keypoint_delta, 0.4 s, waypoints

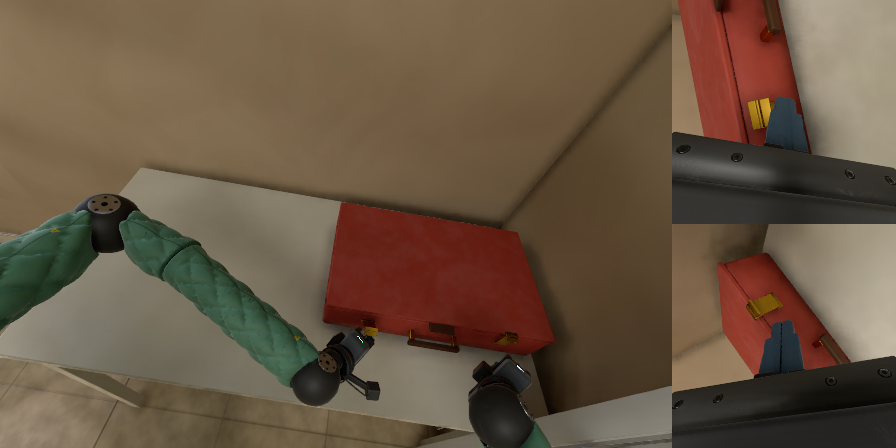R 428 651 178, 54 67 51, -49 74 -46, 0. L 164 713 248, 61 58 53, -44 81 -39, 0. Base. Camera 799, 9 76 64, 99 -12 0

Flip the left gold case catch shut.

R500500500502497502498504498 L501490512498504497502496501 B500500500
